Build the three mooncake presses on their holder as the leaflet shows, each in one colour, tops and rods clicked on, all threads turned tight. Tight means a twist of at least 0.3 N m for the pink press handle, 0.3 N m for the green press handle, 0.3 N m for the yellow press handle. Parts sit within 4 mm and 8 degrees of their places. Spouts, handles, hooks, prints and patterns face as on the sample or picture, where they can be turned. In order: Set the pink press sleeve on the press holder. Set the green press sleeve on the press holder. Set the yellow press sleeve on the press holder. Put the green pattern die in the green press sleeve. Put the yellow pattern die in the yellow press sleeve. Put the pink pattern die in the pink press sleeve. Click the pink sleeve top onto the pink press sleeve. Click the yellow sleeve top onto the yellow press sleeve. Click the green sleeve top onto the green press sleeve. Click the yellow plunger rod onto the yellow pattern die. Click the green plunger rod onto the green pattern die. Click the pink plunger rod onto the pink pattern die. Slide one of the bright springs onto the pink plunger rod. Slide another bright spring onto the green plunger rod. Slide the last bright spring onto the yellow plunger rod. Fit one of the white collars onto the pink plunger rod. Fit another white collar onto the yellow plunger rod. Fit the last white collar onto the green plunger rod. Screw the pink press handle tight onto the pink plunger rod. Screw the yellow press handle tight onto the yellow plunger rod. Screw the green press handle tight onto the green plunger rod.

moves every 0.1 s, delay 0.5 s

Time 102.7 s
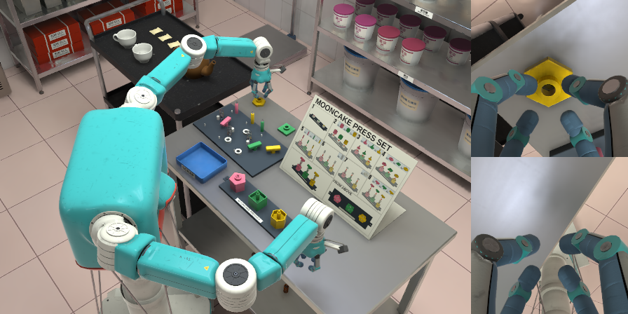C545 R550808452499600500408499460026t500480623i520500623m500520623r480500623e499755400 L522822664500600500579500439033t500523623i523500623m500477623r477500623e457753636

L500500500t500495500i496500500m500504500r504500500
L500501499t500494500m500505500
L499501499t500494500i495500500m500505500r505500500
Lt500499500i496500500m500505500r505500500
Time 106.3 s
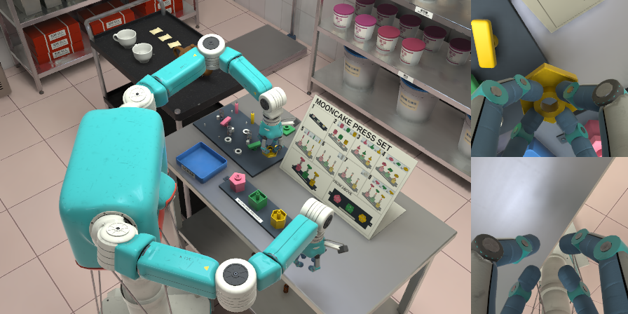C545 R550808452499600500408499460026t500480623i520500623m500520623r480500623e499755400 L529809565501600500581499441019t500516622i516500621m500484621r484500621e478742617

L502498450500499500500i480502488r518502490
L502498450i480502488r518502490
L502498451i480502488r518502490
L502497454i480502488r518502490
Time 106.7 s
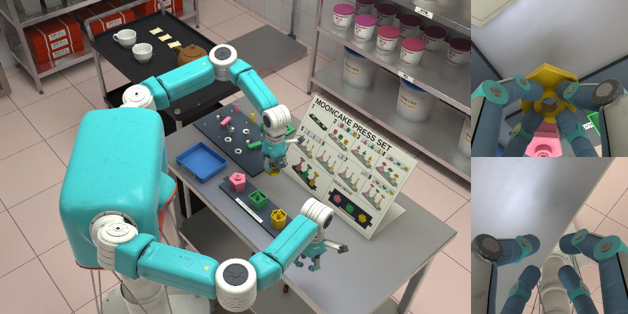C545 R550808452499600500408499460026t500480623i520500623m500520623r480500623e499755400 L530808546501600500581499441019t500516622i516500621m500484621r484500621e489743602

L501498463t500485492i480502488r518502490
L501498474i480502488r518502490
L500498487i480502488r518502490
Li480502488r519502490
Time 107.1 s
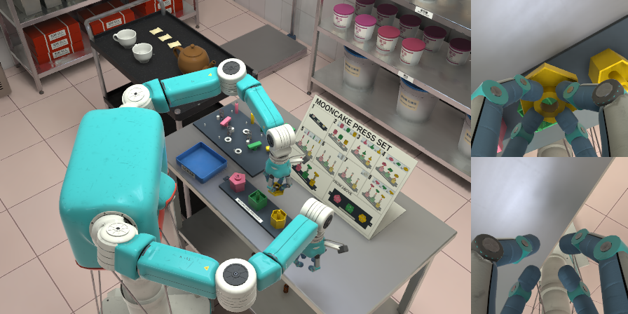C545 R550808452499600500408499460026t500480623i520500623m500520623r480500623e499755400 L532808520500600500581500442019t500516622i516500621m500484621r484500621e496744582

Li480502488r519503490
Li480503488r519503489
Li480503488r519503489
Li480503488r519503489
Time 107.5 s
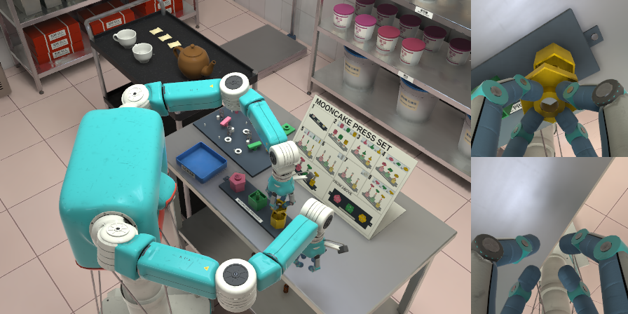C545 R550808452499600500408499460026t500480623i520500623m500520623r480500623e499755400 L534808504500600500581500442019t500516622i516500621m500484621r484500621e498746567

L499502501500503499500i480503488r519503489
L499509502500509498500i480503488r519503489
L499514502499510499500i480503488r519503489
L499513501i480503488r519503489
L499511500i480503488r519503489
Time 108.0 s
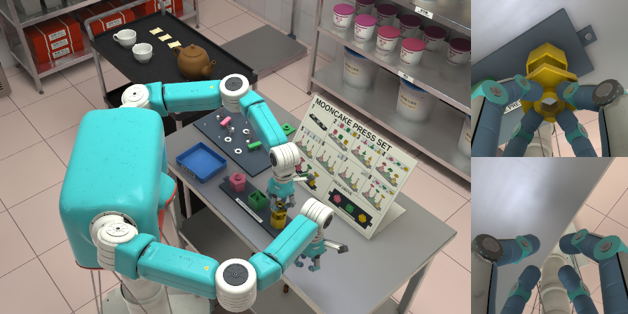C545 R550808452499600500408499460026t500480623i520500623m500520623r480500623e499755400 L534808503500600500581499442019t500516622i516500621m500484621r484500622e498746566

L499510499500501499500i480503488r519503489
L500509500i480503488r519503489
L499509501i480503488r519503489
L499509500i480503488r519503489
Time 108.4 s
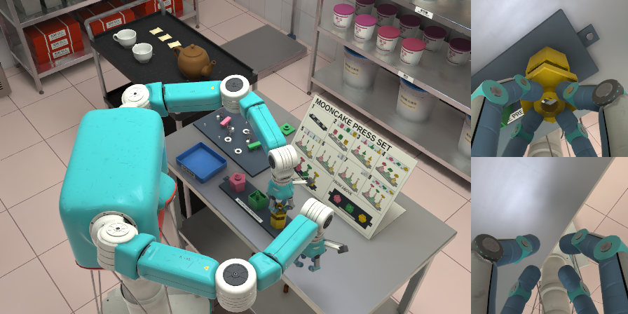C545 R550808452499600500408499460026t500480623i520500623m500520623r480500623e499755400 L534812503502600499575498434019t500516622i516500621m500484621r484500622e498748567

L499509500i480503488r519503489
L500511500i480503488r519503489
L500511500i480500489m500519489
L500508500
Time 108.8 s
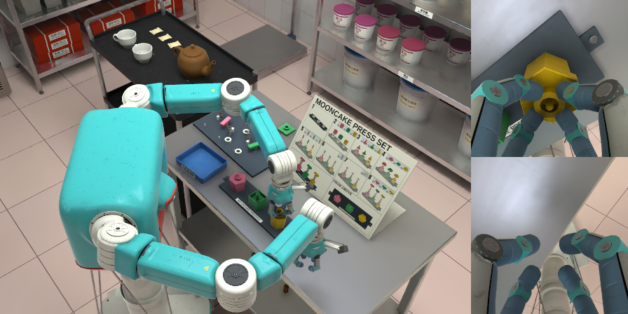C545 R550808452499600500408499460026t500480623i520500623m500520623r480500623e499755400 L534817503502600499574497433019t500516622i516500621m500484621r484500622e498751567

Re500499500 L499503500e500498498
L499498500
L499494500
R499498500 L499492500
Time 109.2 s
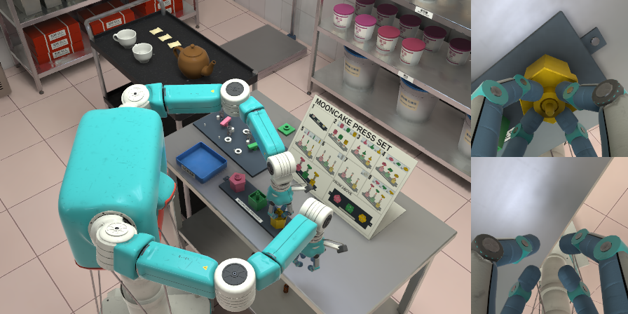C545 R550808452499600500408500460026t500480623i520500623m500520623r480500623e499755400 L534818503503600498574497433019t500516622i516500621m500484621r484500621e498752567

hold
hold
hold
L499489500
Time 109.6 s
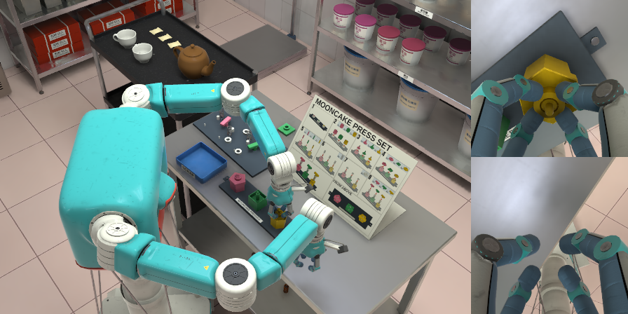C545 R550808452499600501408499460026t500480623i520500623m500520623r480500623e499755400 L534818503503600499574497433019t500516622i516500621m500484621r484500621e498750567

L499481500
L499478500
L499481500
L499488500
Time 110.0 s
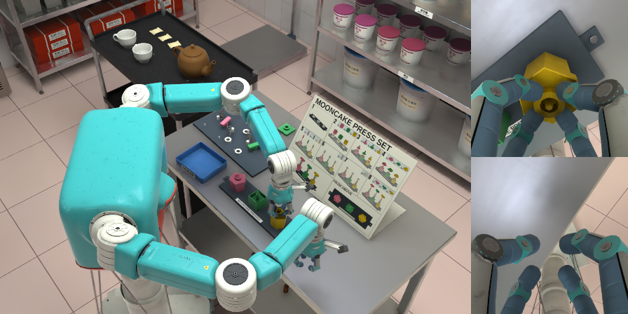C545 R550808452499600500408499460026t500480623i520500623m500520623r480500623e499755400 L534817503502600499574497433019t500516622i516500621m500484621r484500621e498749567

L499495500
hold
hold
L498507500
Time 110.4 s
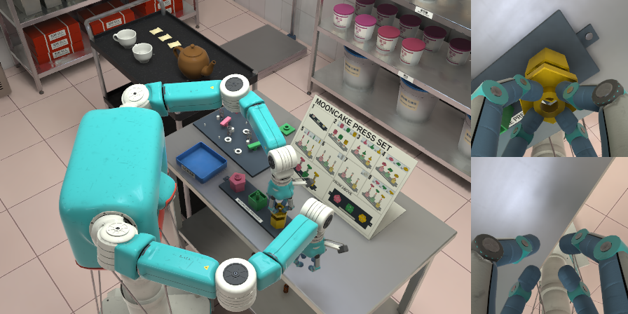C545 R550808452499600500408500460026t500480623i520500623m500520623r480500623e499755400 L534811503502600499574497433019t500516622i516500621m500484621r484500621e498746567

L498515500500500499500
L499517500
L500513500
L499511500
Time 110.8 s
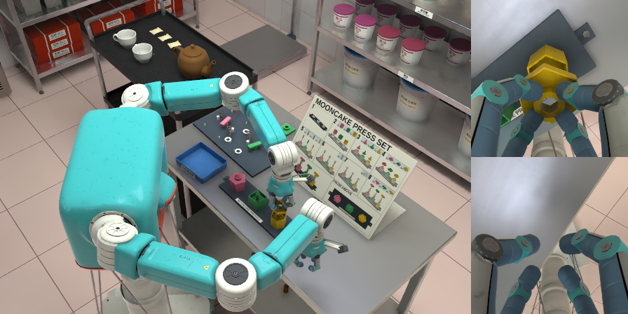C545 R550808452499600500408499460026t500480623i520500623m500520623r480500623e499755400 L534808503502600499574497433019t500516622i516500621m500484621r484500621e498745567

L499510500499500499500
L499509500
L499509501
L499510500
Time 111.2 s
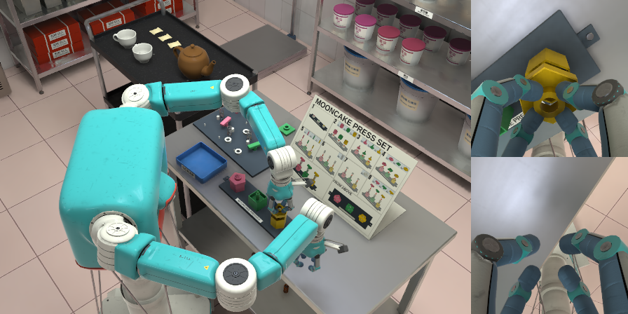C545 R550808452499600500408499460026t500480623i520500623m500520623r480500623e499755400 L534813503503600499574497433019t500516622i516500621m500484621r484500621e498747567

L499514500
L499515500
L499514500
L499508500
